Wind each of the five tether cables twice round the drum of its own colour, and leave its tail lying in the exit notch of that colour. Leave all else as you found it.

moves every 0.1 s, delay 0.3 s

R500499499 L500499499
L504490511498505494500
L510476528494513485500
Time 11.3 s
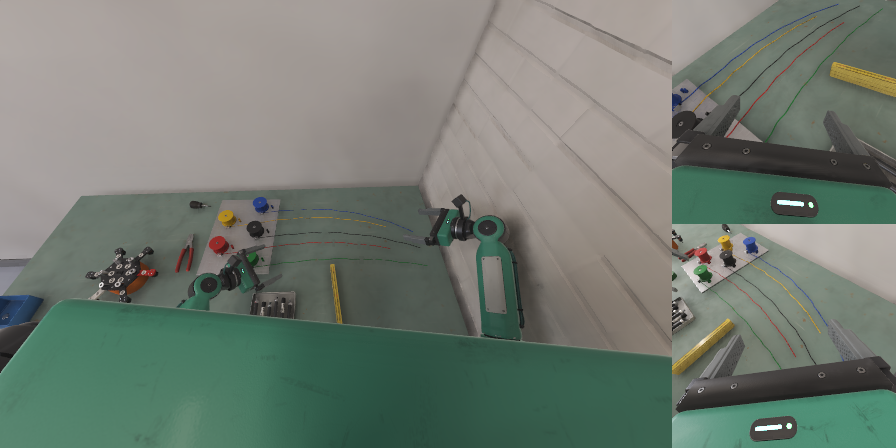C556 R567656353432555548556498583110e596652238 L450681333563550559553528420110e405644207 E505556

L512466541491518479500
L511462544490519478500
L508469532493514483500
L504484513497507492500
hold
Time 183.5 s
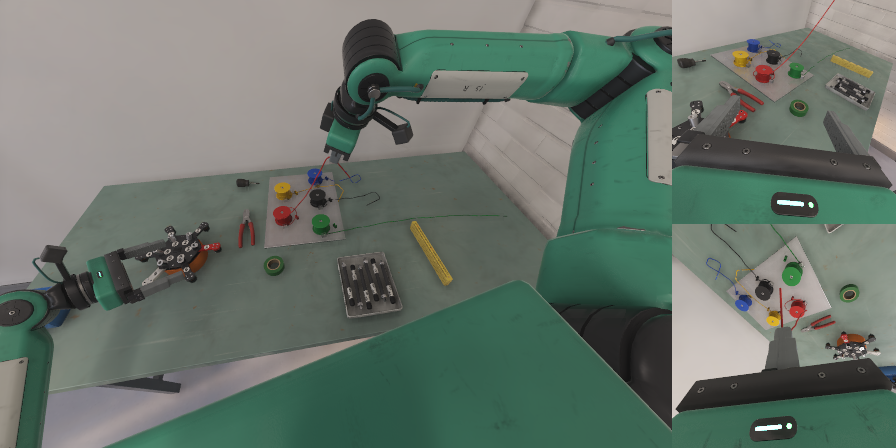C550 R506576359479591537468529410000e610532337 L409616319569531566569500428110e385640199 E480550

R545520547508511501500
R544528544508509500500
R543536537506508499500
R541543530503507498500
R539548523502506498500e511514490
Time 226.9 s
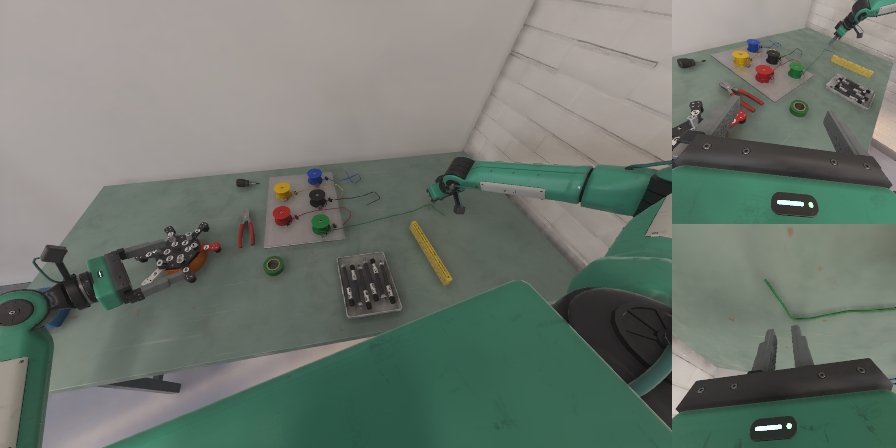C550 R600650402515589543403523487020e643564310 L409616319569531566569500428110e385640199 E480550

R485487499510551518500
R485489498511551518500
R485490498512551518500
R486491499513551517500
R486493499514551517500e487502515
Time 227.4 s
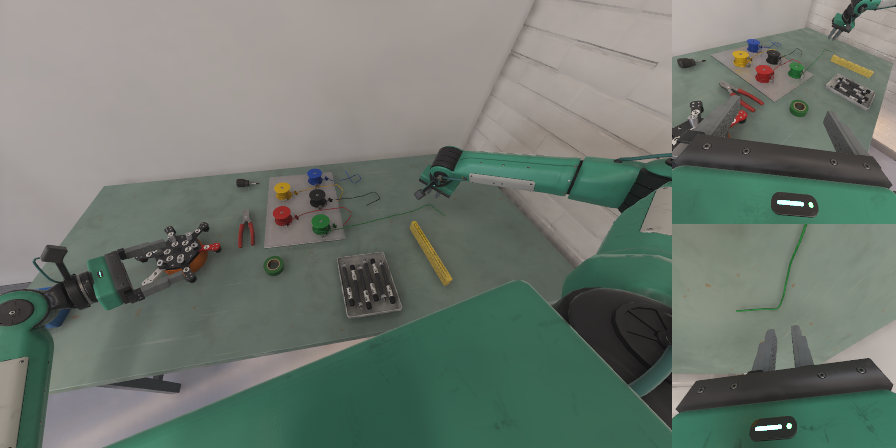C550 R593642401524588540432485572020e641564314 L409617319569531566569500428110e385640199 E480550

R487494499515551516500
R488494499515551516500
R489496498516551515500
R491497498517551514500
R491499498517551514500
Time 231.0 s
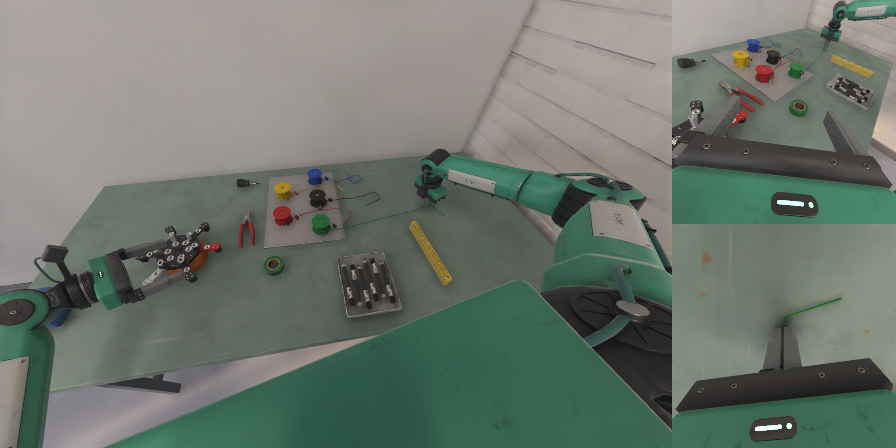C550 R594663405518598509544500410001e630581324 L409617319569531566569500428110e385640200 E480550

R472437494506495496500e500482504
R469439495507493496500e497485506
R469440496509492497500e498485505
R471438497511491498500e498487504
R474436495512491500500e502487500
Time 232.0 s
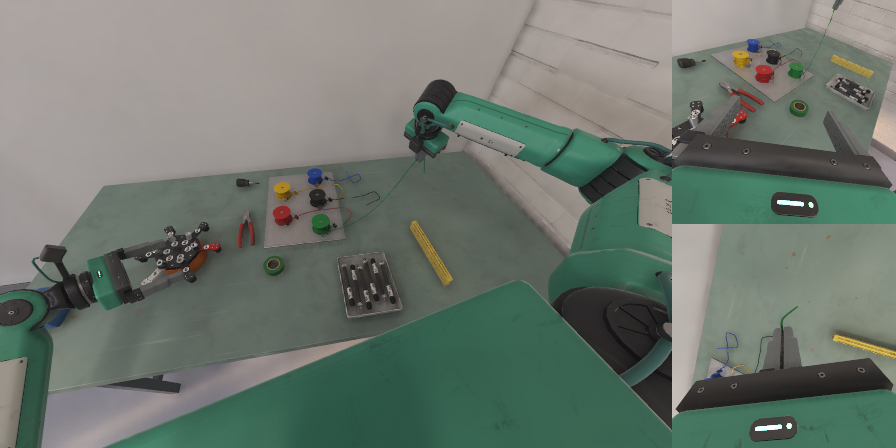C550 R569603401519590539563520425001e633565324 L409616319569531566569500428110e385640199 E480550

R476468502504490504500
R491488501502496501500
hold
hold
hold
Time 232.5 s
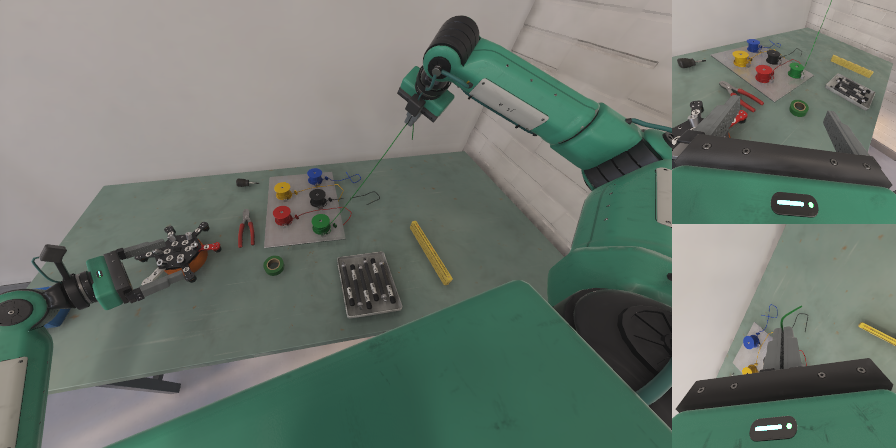C550 R554575400500584554574536444001e630560326 L409616319569531566569499428110e385640199 E480550

hold
R500500498
hold
R501500499
hold
hold
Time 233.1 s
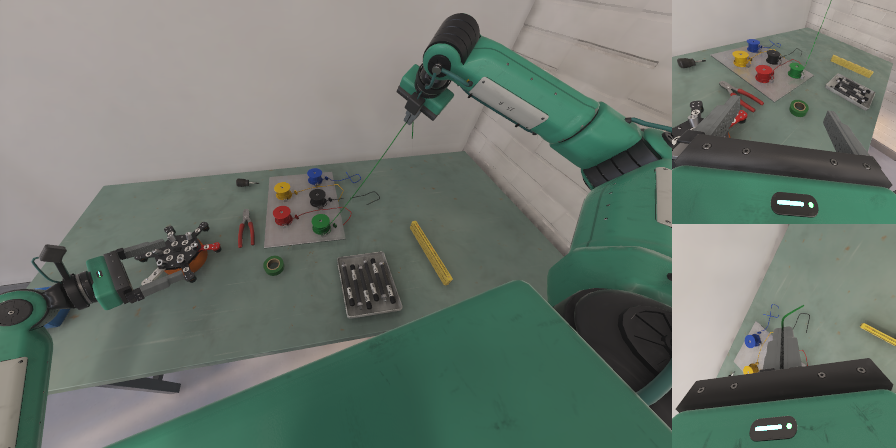C550 R554575400500584555575537445001e630560326 L409616319569531566569500428110e385640199 E480550

hold
hold
R476492513503482493500e484495515
R452486528506464485500e468493529
R441487535507460481500e457492533 Le501500501
R440490535507462480500e455492531
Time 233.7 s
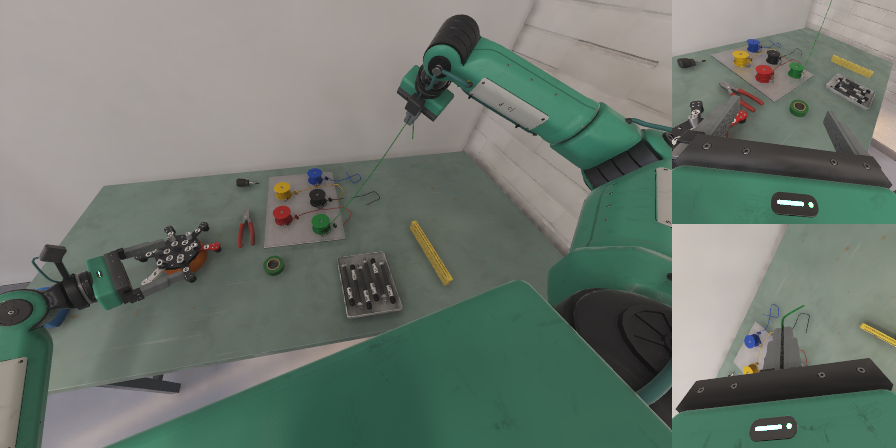C550 R553575401499583555577536447001e630560326 L409616319569531566569500428110e385640199 E480550

R439493530508461479500
R436496523509460478500
R434499514510459478500
R431501506510459477500
R432504495511459477500
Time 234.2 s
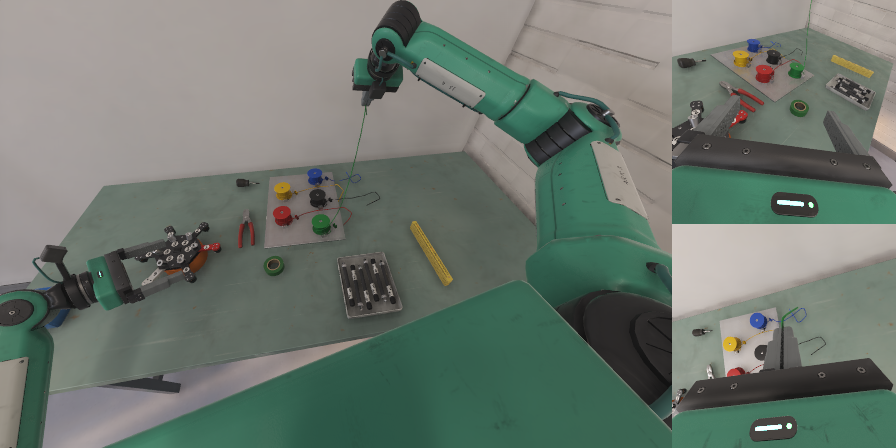C550 R522570419486579559598504517001e609556341 L409616319569531566569500428110e386640199 E480550

R433506485511459478500
R438513476511459478500
R444520468511459478500e471498506
R453529462512460478500e478499504
R461535459512461478500e482503503
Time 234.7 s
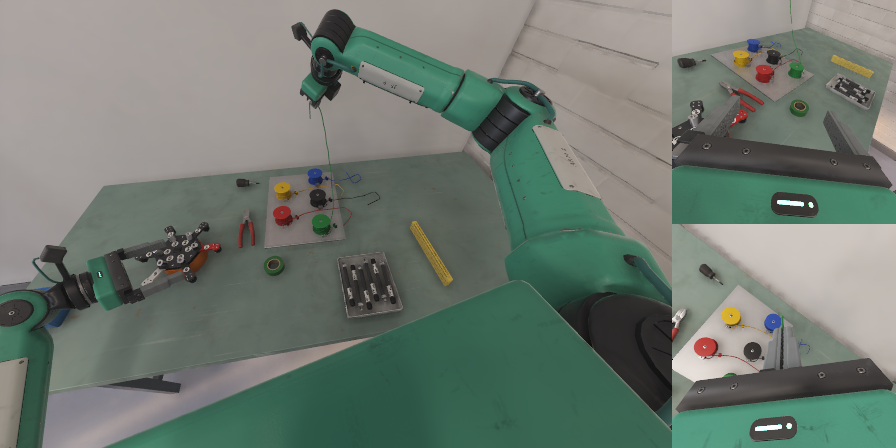C550 R486573418474577558553461575001e586553351 L409617319569531566569500428110e386640199 E480550

R468541456512462478500
R475544455511462479500
R481545453511463480500
R487544451512463480500
R492540447512463480500
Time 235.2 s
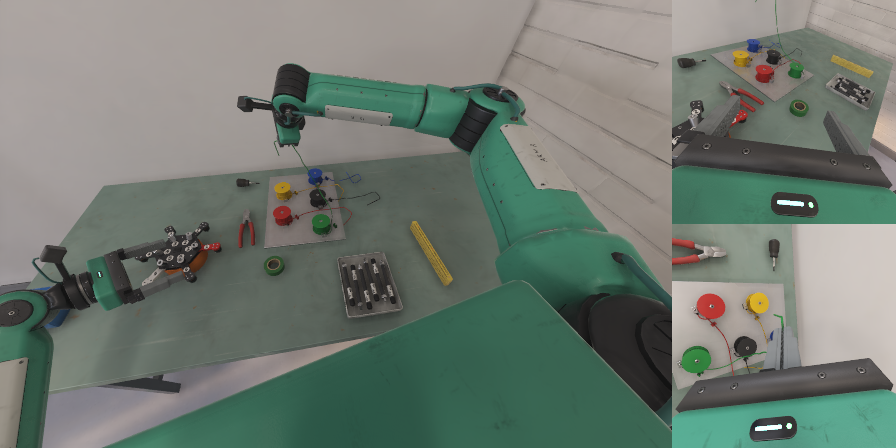C550 R463591397466578553472438573001e574553353 L409616319569531566569499428110e386640199 E480550

R497535442512462481500
R504527438512462481500e496494500
R512521437511462480500e499487500
R522516438510462480500e503483499
R533514441509462479500e508481498
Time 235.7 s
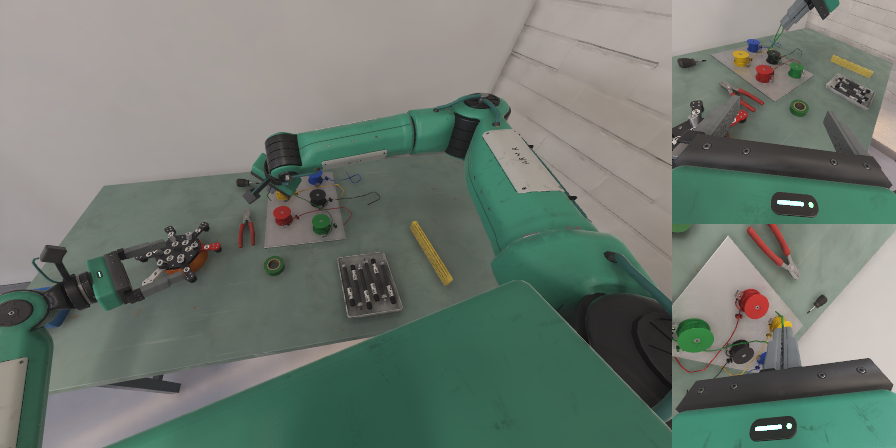C550 R458613369461580545416449517001e571556354 L409616319569531566569499428110e386640199 E480550

R545512448506463477500e512477496
R555511457503464476500e520475494
R562509469502464476500
R567507480502464477500
R570504493502467480500
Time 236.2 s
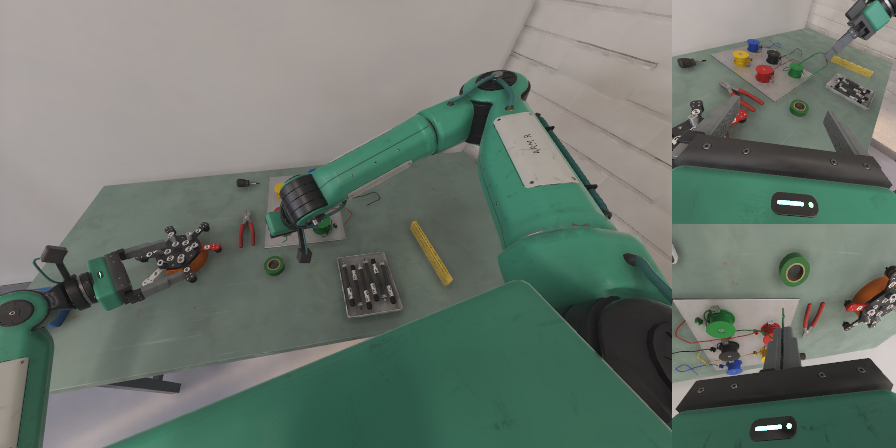C550 R474622338467589532416487448001e573547353 L409617319569531566569499428110e386640199 E480550

R570501506502471483500
R568500518502476486500e561490473
R564499528503482489500e561495468
R558499537504492493500e557503467
R551498545506501497500e554515467
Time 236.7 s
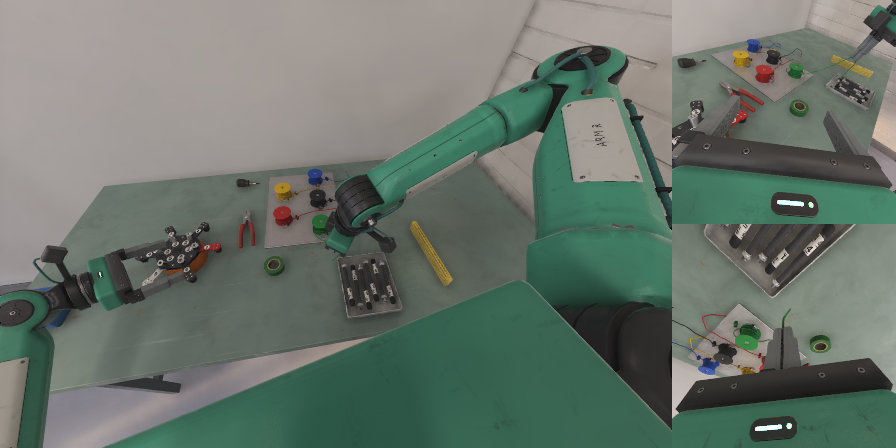C550 R509625333484596522462514409001e597537345 L409617319569531566569499428110e386640199 E480550

R542495555509508500500e543522472
R533494563512512502500
R523495568513512503500
R518501567513510503500
R519520556510509502500
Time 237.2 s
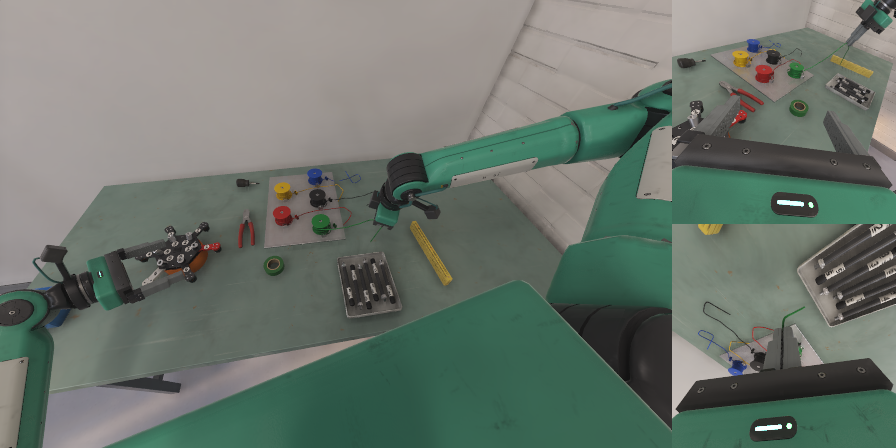C550 R535624356490594531469527409001e626541328 L409616319569531566569500428110e385640199 E480550

R522540542505508501500e494513508
R522552527501507500500
R519555517500505500500
R514551510499503500500
R509542507
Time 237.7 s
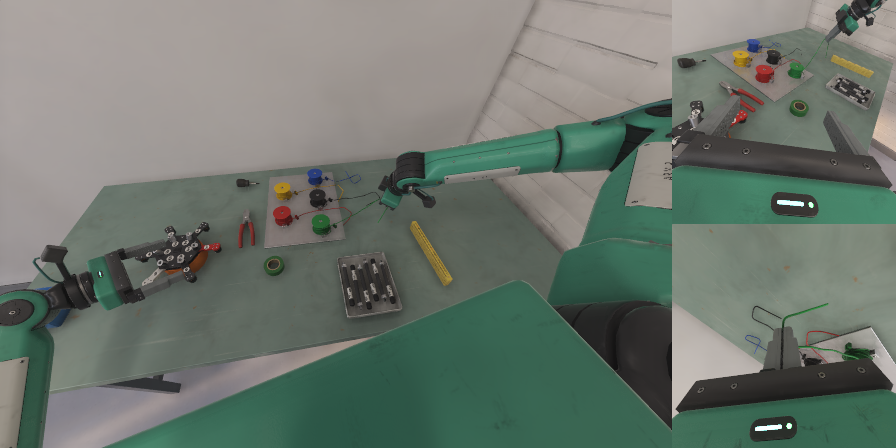C550 R547639385494589546454538420001e628550328 L409617319569531566569500428110e385640199 E480550

R505523504
R502507501
hold
hold
hold
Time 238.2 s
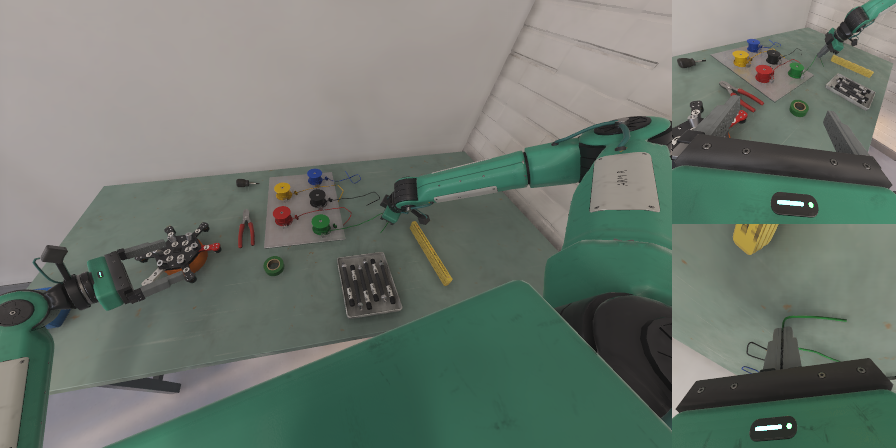C550 R551657388495589545452538421001e624557331 L409617319569531566569500428110e386640199 E480550

hold
hold
R500498500
hold
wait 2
R500499499500500499516
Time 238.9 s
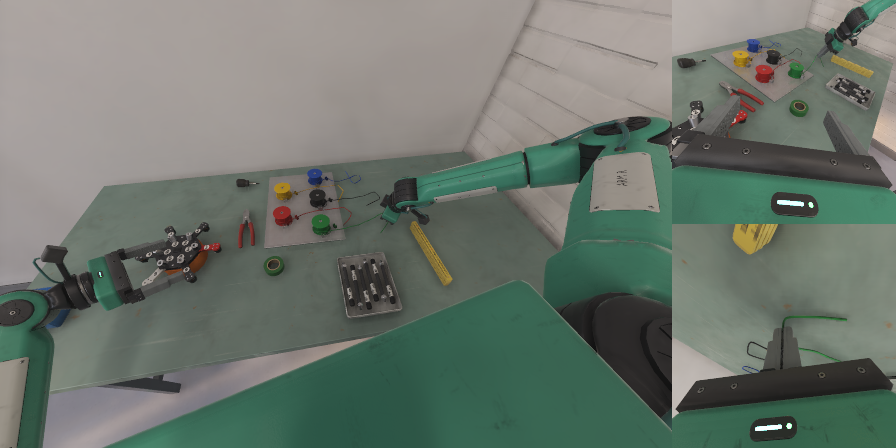C550 R551657389495589545452538421001e624557331 L409617319569531566569500428110e386640199 E480550

hold
hold
hold
R498489498500506503500
R493471496500517507500e502491498
R487462494499530512500e498489501
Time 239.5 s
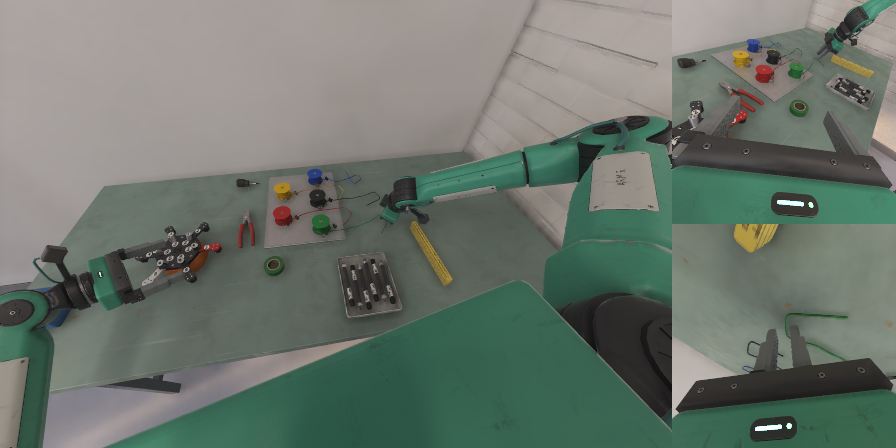C550 R551657389496589545452538421017e624557332 L409617319569531566569500428110e386640199 E480550

R483468493499541516500
R479477493500548518500
R476482492500550520500
R474482493501551520503
R472484493502551520500e473503518
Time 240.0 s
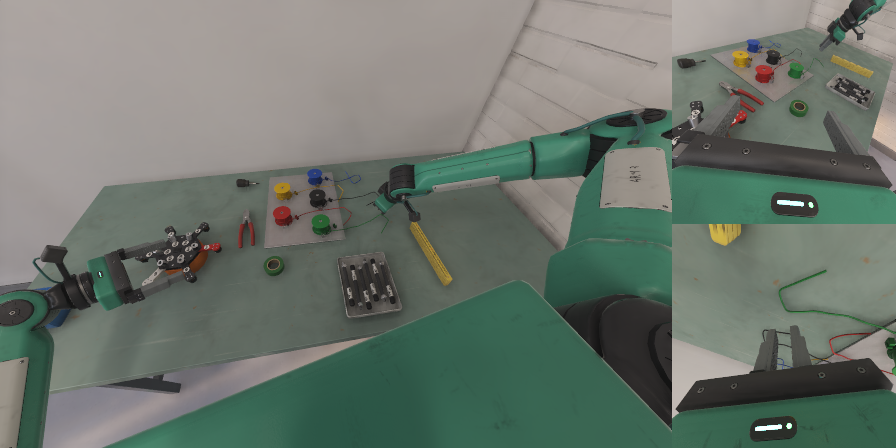C550 R546644387500589545419526447017e624554332 L409617319569531566569500428110e386640199 E480550

R470486493504551519500
R468487494504551519500
R468490494505550520500
R468492494506550519500e468510516
R469493495506551519503e465511515
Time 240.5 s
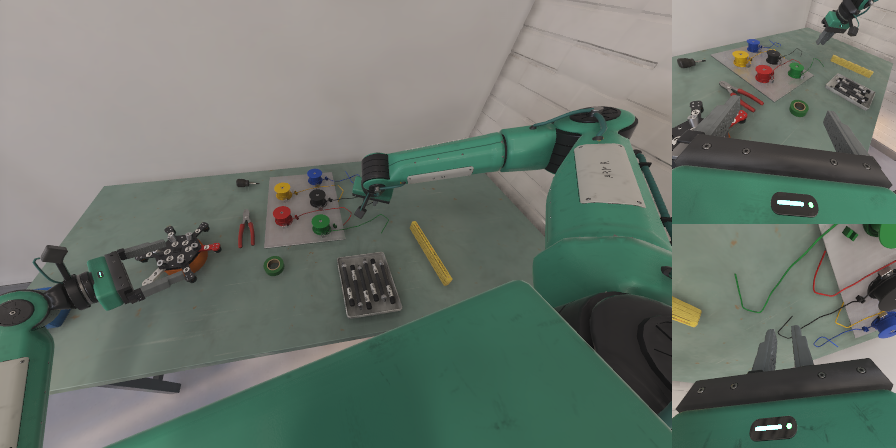C550 R532635384510589544408492537020e612556340 L409617319569531566569500428110e386640199 E480550

R468494496507551519500e463511514
R470496495508551518500e464513512
R471497495509551518500
R473499496509551518500
R475500496510551517500
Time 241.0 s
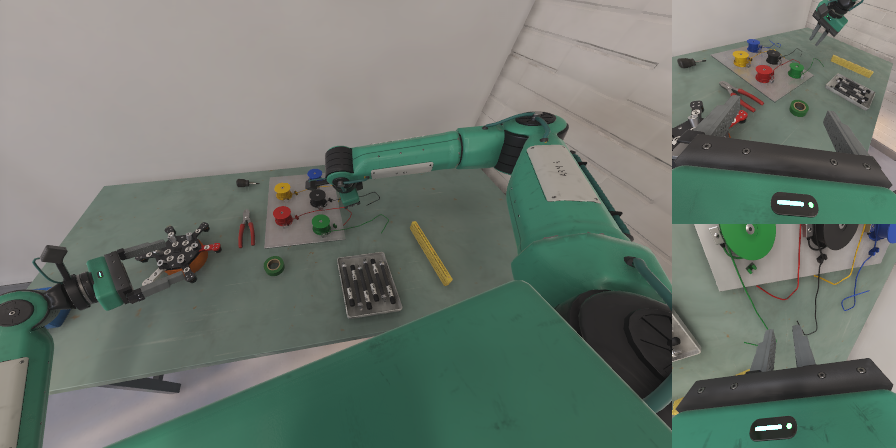C550 R514631381518590540483463591023e595562348 L409616319569531566569500428110e386640199 E480550

R477502496511551516503
R479503495511551516500
R483504495512551515500
R486505495513551515500e476508501
R488507495513551514504e481500501
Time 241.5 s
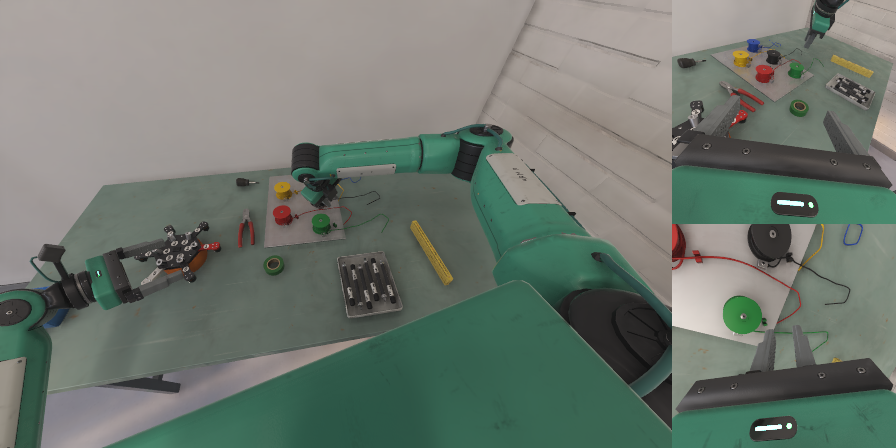C550 R500631379525590535573458555023e578571352 L409616319569531566569500428110e385640199 E480550

R491508495514551514500e482495502
R495510494514551513500e486499501
R498510495514551513500e488497501
R500508496511540510500e493500500
R501503498506519505500
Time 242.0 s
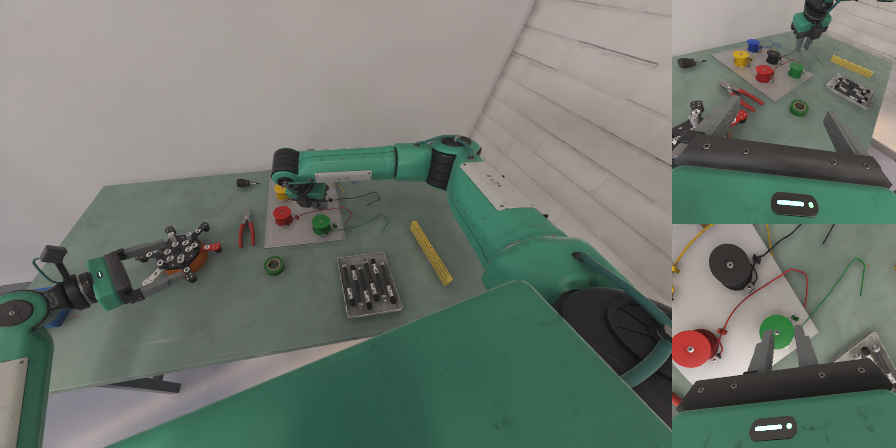C550 R492635377532590529590481462027e567575353 L409617319569531566569499428110e386640199 E480550

R501500499502505501500
hold
R501499499
R512503499499501502491
R531510498497505505500
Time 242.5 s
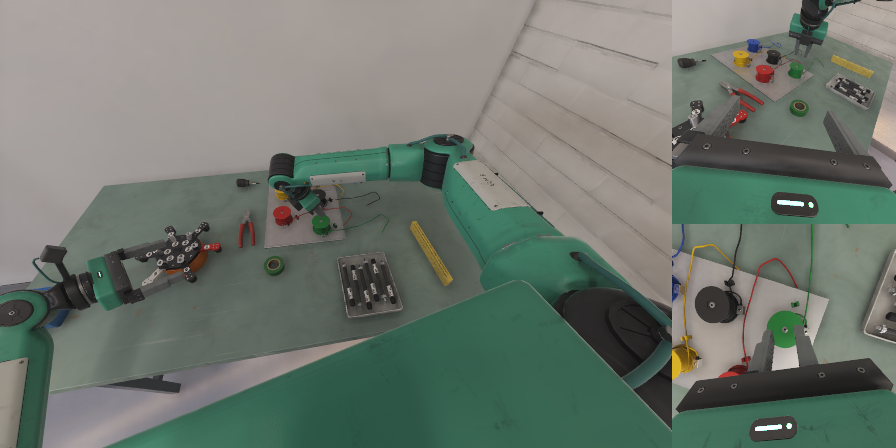C550 R491639376534591525557501418027e564575353 L409617319569531566569500428110e386640199 E480550

R542518498495511509500
R541526497492517515500
R531532497492516514500
R520536497495510509500
R509533498498504504500
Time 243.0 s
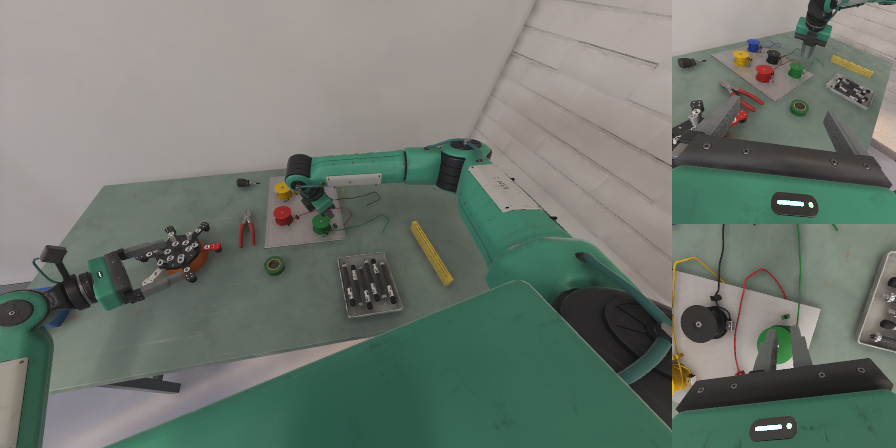C550 R502643375530594519550501414018e576578351 L409617319569531566569499428110e386640199 E480550

R504525499
R501514499500500500500
R500505499
R500501499500500500482
hold
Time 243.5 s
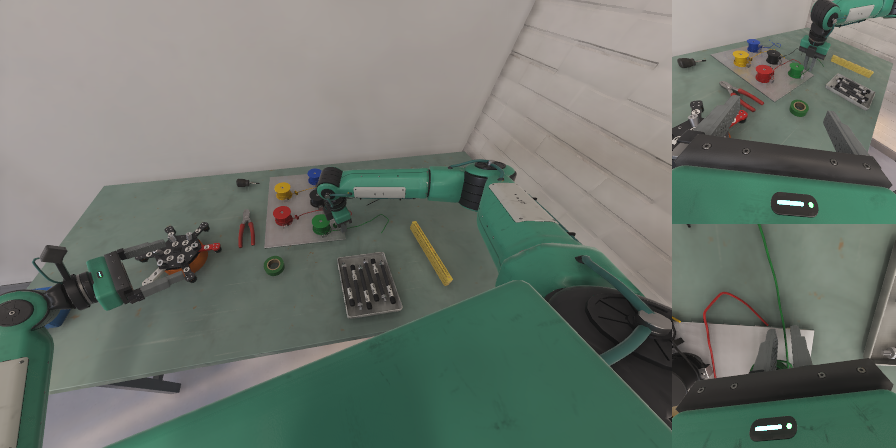C550 R511660374518598507535500406018e589588346 L409617319569531566569499428110e386640199 E480550

hold
hold
hold
hold
R501493500
R500486501500498500500
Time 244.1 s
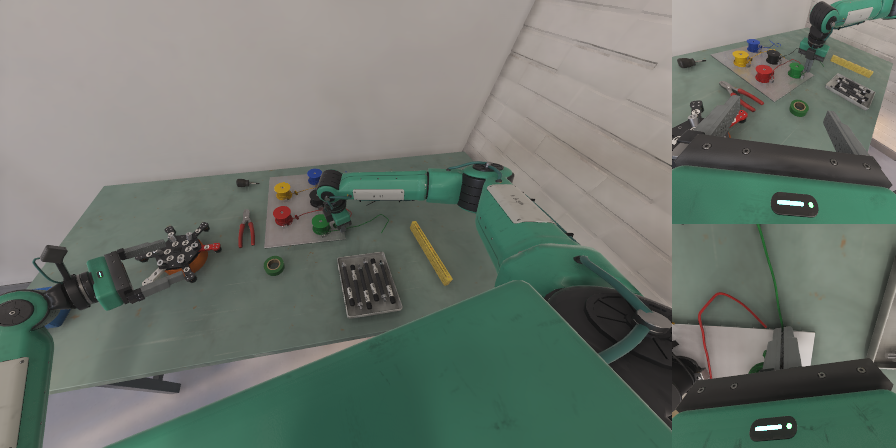C550 R511661375518598507535500406001e589588346 L409617319569531566569500428110e386640199 E480550

R497484506500491500500e498489504
R495489511501483500500e494489505
R494494515502479499500
R494499516502480497500
R497505510504488495500
R500509504506496493500
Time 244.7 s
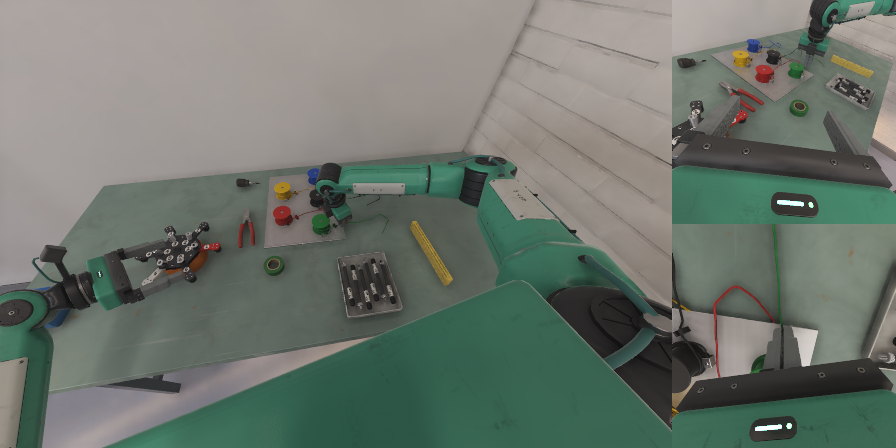C550 R510656377517598509547500412001e588584347 L409616319569531566569500428110e386640199 E480550

R502510500506499493500
R501507499506500494500
R499504500504500496500
R498501502501500498527
R499499502
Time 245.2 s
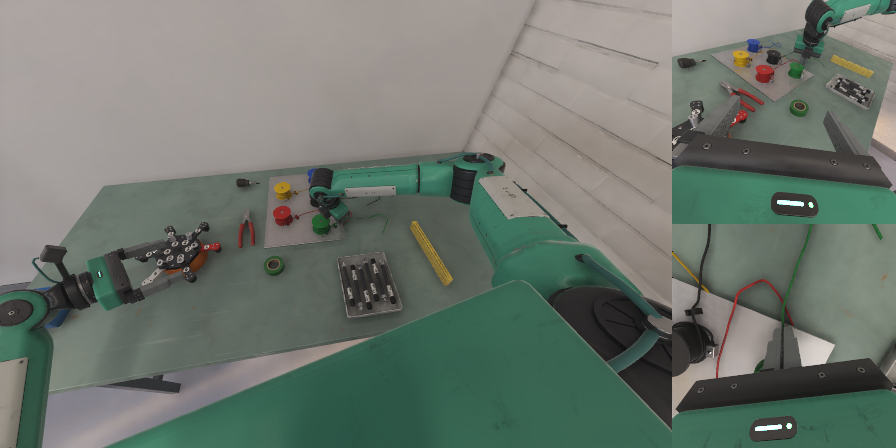C550 R508659382524595520563500422001e583584348 L409616319569531566569500428110e386640199 E480550

hold
hold
R501498498500500501500
R501491496497500505500
R500485494494500508500
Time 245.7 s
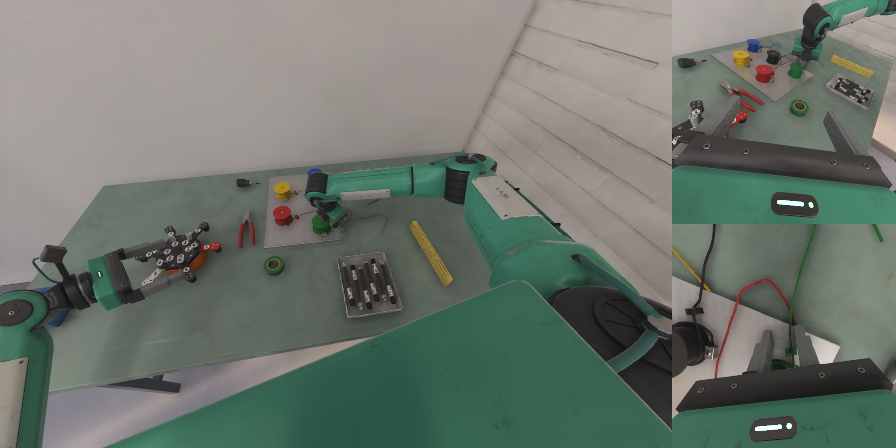C550 R508660383528593522563500423028e580585349 L409616319569531566569500428110e386640199 E480550

R501487495495500506500
hold
hold
hold
hold
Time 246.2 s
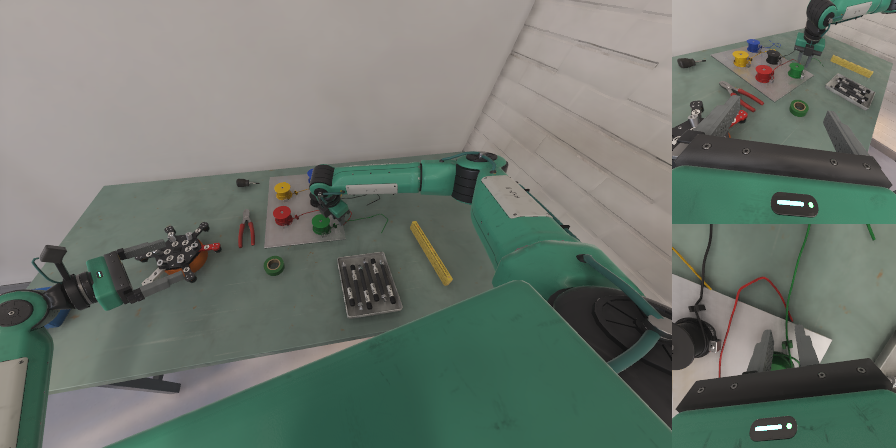C550 R507656381520596517563500423028e584583348 L409616319569531566569500428110e386640199 E480550

hold
R502500499
hold
hold
hold
R501499499500500500472
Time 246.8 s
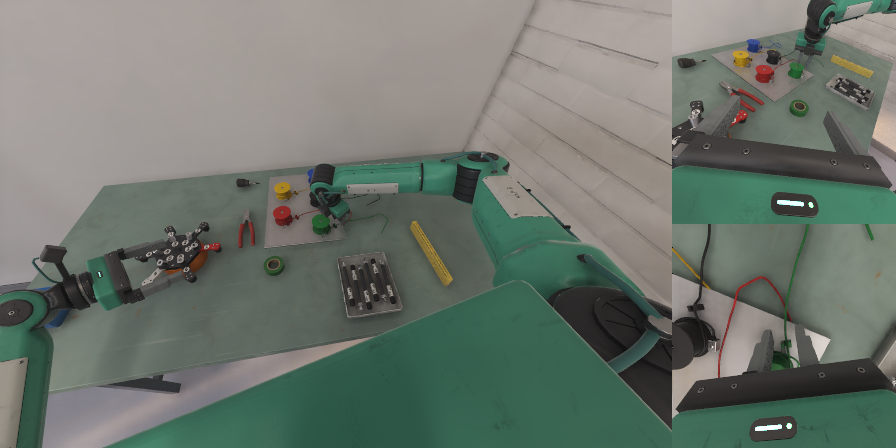C550 R508656381520597517563500423028e585583348 L409616319569531566569500428110e386640199 E480550

hold
hold
hold
R500502499499500501500
R500508499498500503500
R500510500
